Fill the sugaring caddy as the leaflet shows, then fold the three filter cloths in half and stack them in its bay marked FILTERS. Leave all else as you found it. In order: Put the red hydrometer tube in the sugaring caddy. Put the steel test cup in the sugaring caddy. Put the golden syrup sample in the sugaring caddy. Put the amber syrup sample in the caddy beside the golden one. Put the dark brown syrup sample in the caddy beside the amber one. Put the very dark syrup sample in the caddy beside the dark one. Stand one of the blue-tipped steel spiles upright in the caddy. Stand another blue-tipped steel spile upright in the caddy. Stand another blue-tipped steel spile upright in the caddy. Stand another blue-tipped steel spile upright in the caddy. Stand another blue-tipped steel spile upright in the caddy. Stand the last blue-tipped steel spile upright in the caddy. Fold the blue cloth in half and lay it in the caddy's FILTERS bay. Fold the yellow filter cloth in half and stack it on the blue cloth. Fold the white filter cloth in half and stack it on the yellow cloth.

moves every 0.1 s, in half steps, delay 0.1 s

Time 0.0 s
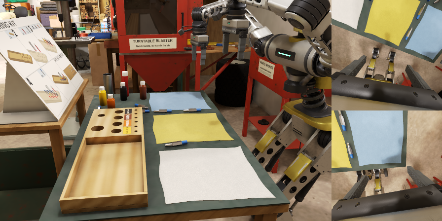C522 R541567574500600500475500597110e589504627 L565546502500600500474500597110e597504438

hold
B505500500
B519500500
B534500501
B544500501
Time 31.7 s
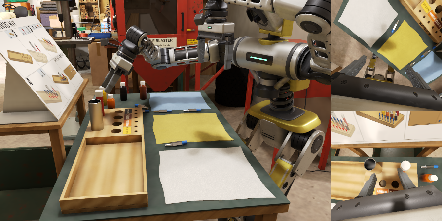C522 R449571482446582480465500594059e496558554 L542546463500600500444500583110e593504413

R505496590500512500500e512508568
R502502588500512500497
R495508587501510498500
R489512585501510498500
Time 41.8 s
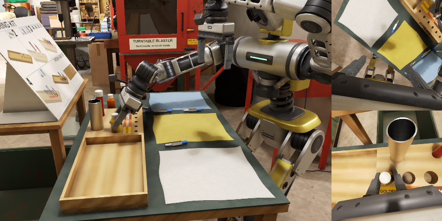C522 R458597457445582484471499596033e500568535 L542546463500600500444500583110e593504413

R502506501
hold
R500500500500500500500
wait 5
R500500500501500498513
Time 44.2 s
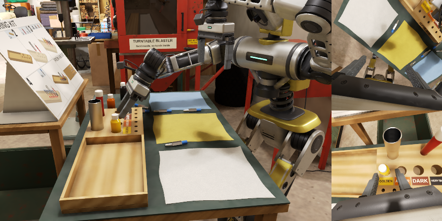C522 R464586462444581483471500596046e498565539 L542546463500600500444500583110e593504413

R492484570
R486490579
R482492585
R481492587498502499500
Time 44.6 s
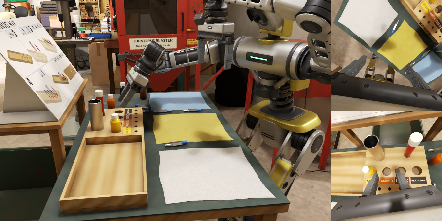C522 R463583476444581484471499596046e497562553 L542546463500600500444500583110e593504413

R479496586498504499500
R479502586500506500500
R477504587500510500500
R475508586501512498500
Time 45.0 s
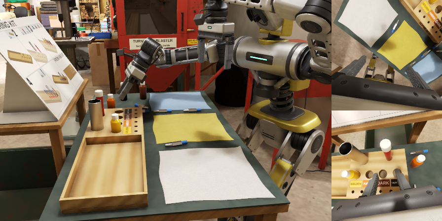C522 R458582497444581485474500597046e499561570 L542546463500600500444500583110e593504413

R477510582501512498500
R478510581500512500500
R481508568500510500500
R483508553500508500500
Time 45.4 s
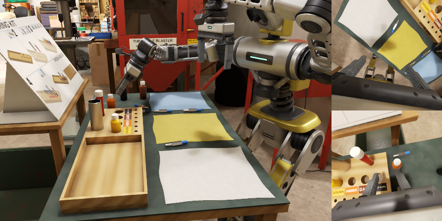C522 R453584514443582490483501599046e504559585 L542546463500600500444500583110e593504413

R488506538500506500500
R492504524
R498502511501502498500
R499500502
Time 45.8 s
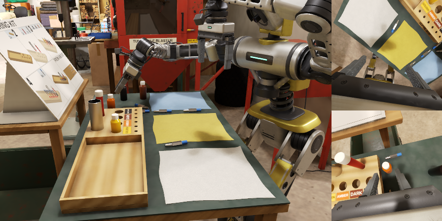C522 R450585521443582492486501599046e508557591 L542546463500600500444500583110e593504413

hold
hold
R497504501
R493512500
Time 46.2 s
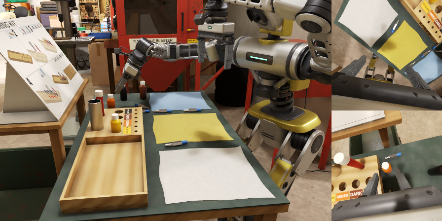C522 R450585521443582492487500599046e508557591 L542546463500600500444500583110e593504413

R485522498
R479530496
R474536496
R472540496
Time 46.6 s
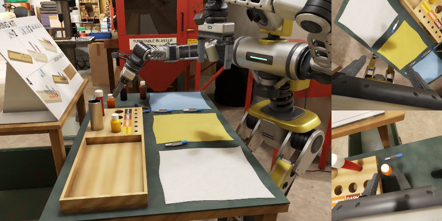C522 R447591521443582492487500599046e507559590 L542546463500600500444500583110e593504413

R472540496
R476534497
R485524498
R491512499501500503500
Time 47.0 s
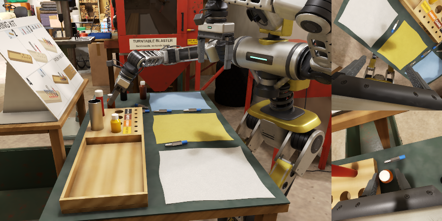C522 R441599520444582492487500599046e506562588 L542546463500600500444500583110e593504413

R496506500
hold
hold
hold
R500500500500500500460
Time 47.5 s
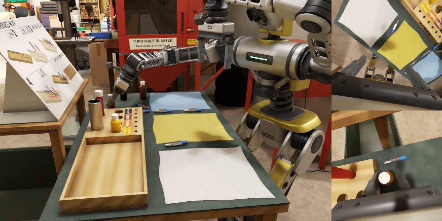C522 R440600520443582493487500599046e506562587 L542546463500600500444500583110e593504413

R500500500500500500460
R499500502500500500467
hold
R500500500
hold
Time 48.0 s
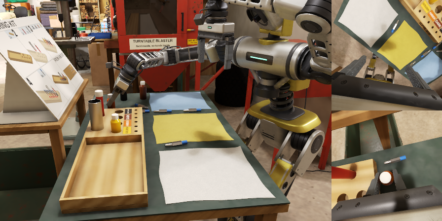C522 R440600520442581492487500599033e506562587 L542546463500600500444500583110e593504413

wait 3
R500496500
R500490500
R500478500
R500468500
R500460500
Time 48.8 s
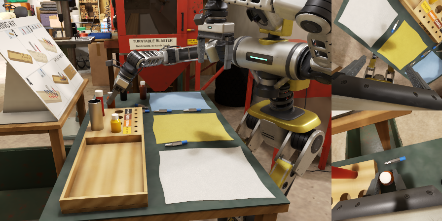C522 R440597520443582492487500599033e506562587 L542546463500600500444500583110e593504413

R500458500
R501456498
R503458495
R507466488
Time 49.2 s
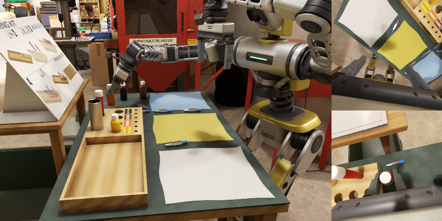C522 R441588520442581492487500599033e505560586 L542546463500600500444500583110e593504413

R514474478500498500500
R524484465
R531492454500498500500
R534498448500498500500
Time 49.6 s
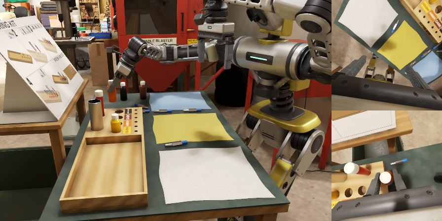C522 R445583514443582492486500599033e503559583 L542546463500600500444500583110e593504413

R536498447500496500500
R533500443
R529500443500498500500
R521500440500498500500
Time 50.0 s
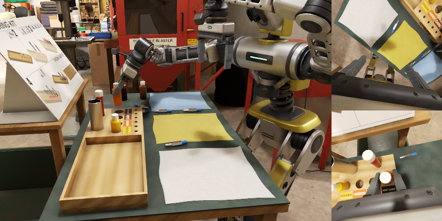C522 R452583502443582491484500599033e500560575 L542546463500600500444500583110e593504413

R513502437498496499500
R510502435
R505500435500498500500
R505502435500498500500
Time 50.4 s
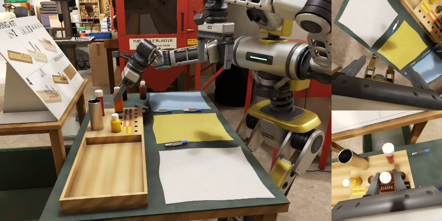C522 R455583489443582489482500598033e498561564 L542546463500600500444500583110e593504413

R505504435500498500500
R504504444e499506445
R505508454500496500500
R503510469
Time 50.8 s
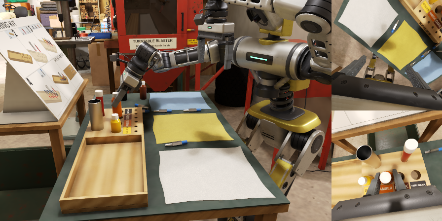C522 R455584477444582489481500598033e497561551 L542546463500600500444500583110e593504413

R502512482
R501510491
R499508497
R500502500
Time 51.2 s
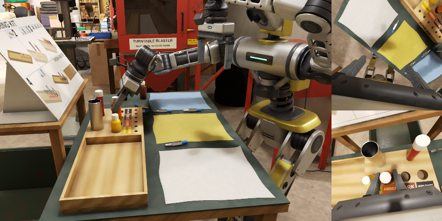C522 R456586472444582488479500598033e497563547 L542546463500600500444500583110e593504413

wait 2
R500500500
R500504500
R502508501
R502510501
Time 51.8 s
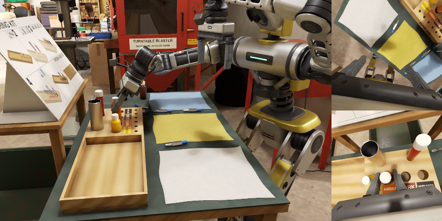C522 R456587472444582488479500598033e497563547 L542546463500600500444500583110e593504413

R500510500
R500510500
R500510500
R501510498
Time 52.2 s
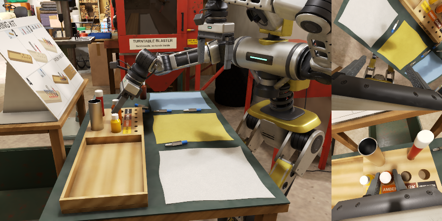C522 R456589472444582488479500598033e497564548 L542546463500600500444500583110e593504413

R501510498
R502510501
R502510501
R502510501
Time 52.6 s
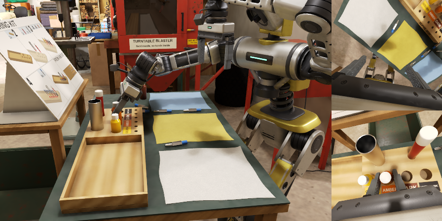C522 R456591472444582488479500598033e497565548 L542546463500600500444500583110e593504413

R501510498
R501510498
R500510500
R502510501
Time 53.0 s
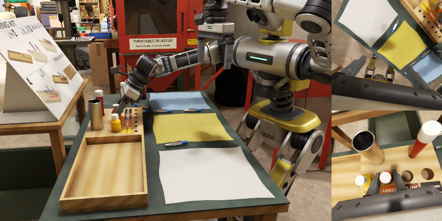C522 R456594472444582488479500598033e498566548 L542546463500600500444500583110e593504413

R502510501
R502510501
R500510500
R500508500
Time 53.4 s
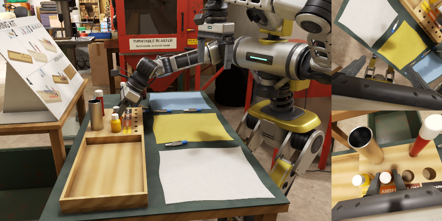C522 R456596472444582488479500598033e498567549 L542546463500600500444500583110e593504413

R501506498
hold
R500500500500500500500
hold
hold
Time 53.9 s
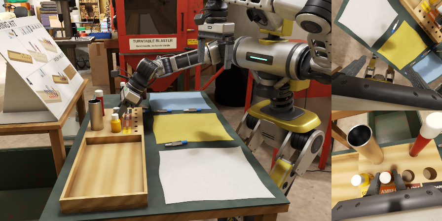C522 R456597472443581488479500598033e498567548 L542546463500600500444500583110e593504413

hold
hold
hold
R500500500500500500513
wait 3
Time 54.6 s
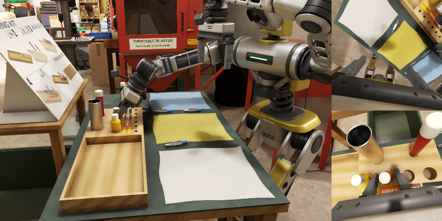C522 R456597472443582488479500598046e498567549 L542546463500600500444500583110e593504413

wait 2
R503496499
R506492501
R512484503
R516478505
R521470504
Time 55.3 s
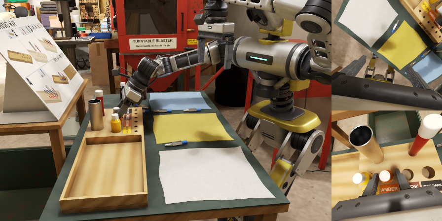C522 R457596472443582488479500598046e498566549 L542546463500600500444500583110e593504413

R524464508
R525462516
R524466529
R522472544
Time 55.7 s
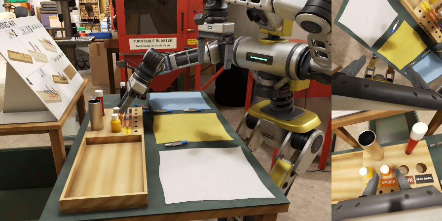C522 R462588475443581488479500598046e497564550 L542546463500600500444500583110e593504413

R520476559501500498503
R518482573
R516486583500502500500
R515490589500504500500
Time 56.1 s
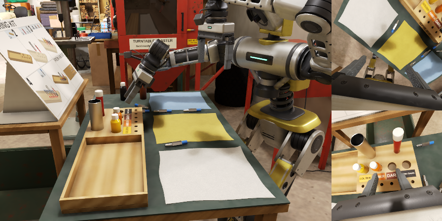C522 R467582487444582488479500598049e497562561 L542546463500600500444500583110e593504413

R515494589501504498500
R515500589501506498500
R514504591500508500500
R514506591500510500500
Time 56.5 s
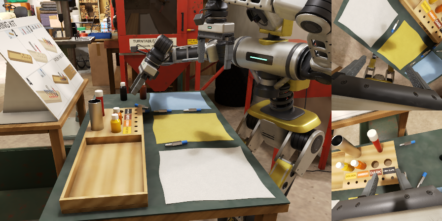C522 R470581506443582490482500598049e502559580 L542546463500600500444500583110e593504413

R516506592501510498500
R516508592501510498500
R514508591500510500500
R514508591500510500500
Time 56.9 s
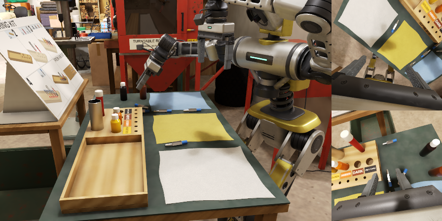C522 R473582526443582494489500599049e513554599 L542546463500600500444500583110e593504413

R516506592501510498503
R516506592501510498500
R514508591500510500500
R515508589500510500500
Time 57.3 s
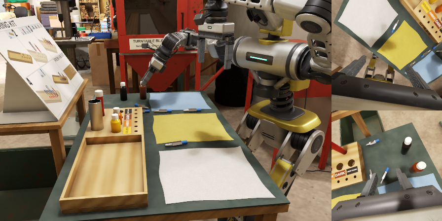C522 R476584546443582498497500600052e531541615 L542546463500600500444500583110e593504413

R514506587501510498500
R513506574501508498500
R510506560500506500500
R507504542500504500500
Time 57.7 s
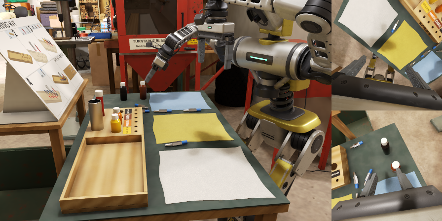C522 R479585564443582502503500600052e551529621 L542546463500600500444500583110e593504413

R503502525500504500500
R503500511
hold
R500500500
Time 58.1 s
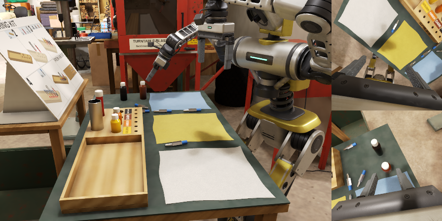C522 R480586570443582504506500600052e557527622 L542546463500600500444500583110e593504413

hold
hold
hold
R497504501
R493512500
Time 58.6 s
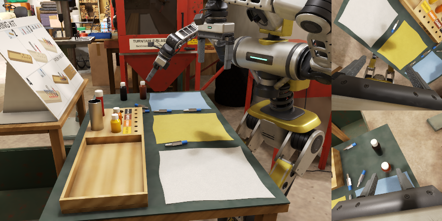C522 R480586570443582504506500600052e557527622 L542546463500600500444500583110e593504413

R486522500
R478528501
R474536500
R471540501
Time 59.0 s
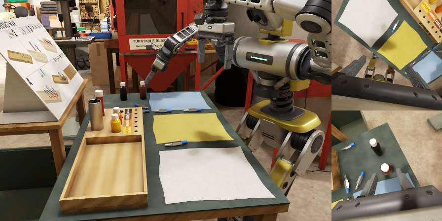C522 R478589570443582504506500600052e554528622 L542546463500600500444500583110e593504413

R473538502
R476532501
R483524501
R491514499
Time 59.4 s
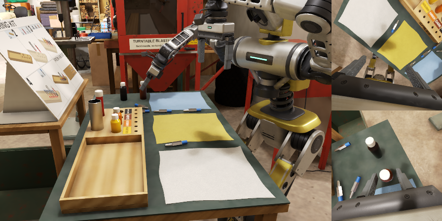C522 R471598570443582504506500600052e547531620 L542546463500600500444500583110e593504413

R496506500
hold
hold
hold
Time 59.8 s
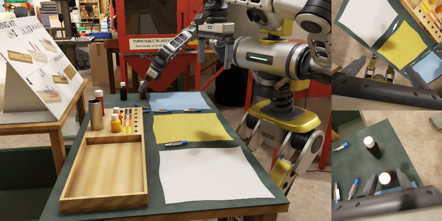C522 R470600570443582504506500600052e546531620 L542546463500600500444500583110e593504413

R500500500500498500460
R500500500500498500460
R502500501500500500460
R502500501500502500490
R500500500500500500490
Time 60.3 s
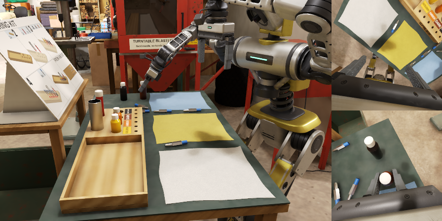C522 R470600570443582503505500600033e546531620 L542546463500600500444500583110e593504413

R500500500500500500490
hold
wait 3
R501496498
R501490498
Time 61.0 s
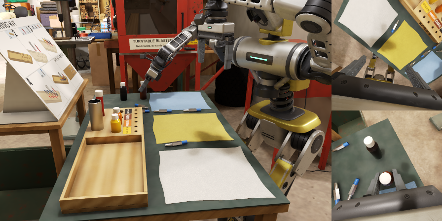C522 R470600570443582503506500600033e546531620 L542546463500600500444500583110e593504413

R500480496
R501472494e507506504
R501462491
R501458484
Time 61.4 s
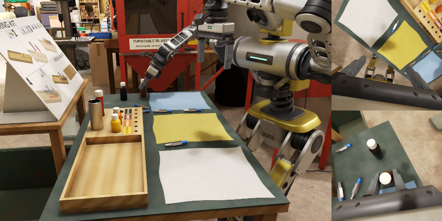C522 R470596569443582503506500600033e547532620 L542546463500600500444500583110e593504413

R498460473501498498500
R495466459500496500500
R493474444500496500500
R491482431500494500500
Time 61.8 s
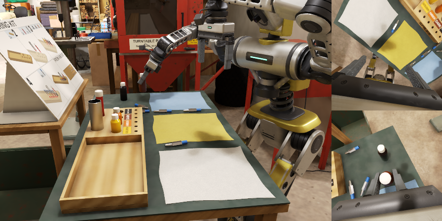C522 R470589565443582503505500600033e544533620 L542546463500600500444500583110e593504413

R488490422500494500500
R486492416500494500500
R486494413500492500500
R487494412499492502500
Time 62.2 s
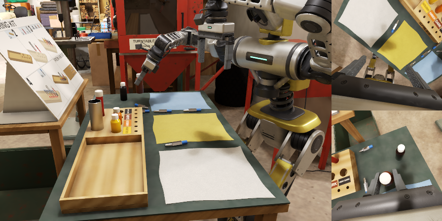C522 R468585548443582500500500600033e528543613 L542546463500600500444500583110e593504413

R487494414499492502500
R487492414500494500500
R485494418500494500500
R484496419499492502500
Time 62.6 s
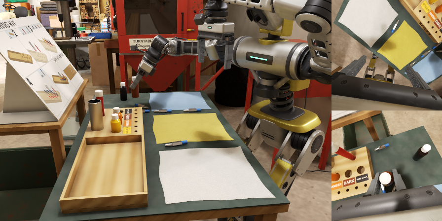C522 R465584529443582497495500600033e513554599 L542546463500600500444500583110e593504413

R484498427
R484498431500494500500
R482500435500494500500
R481502436500494500500
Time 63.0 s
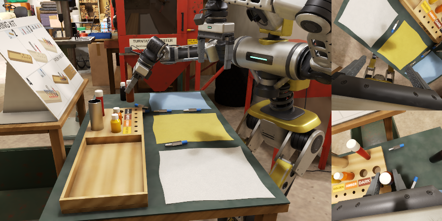C522 R462583513443582494490500600033e504560584 L542546463500600500444500583110e593504413

R481500436499494502500
R483500437
R483502440500496500500
R483504444500494500500
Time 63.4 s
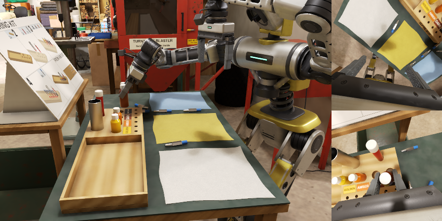C522 R458584499443582492487500599033e499562570 L542546463500600500444500583110e593504413

R486506454
R489508465
R493510477500498500500
R497510486
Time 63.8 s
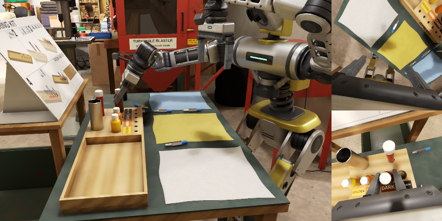C522 R455585490444582491484500599033e498563561 L542546463500600500444500583110e593504413

R499508494
hold
R500502500
hold
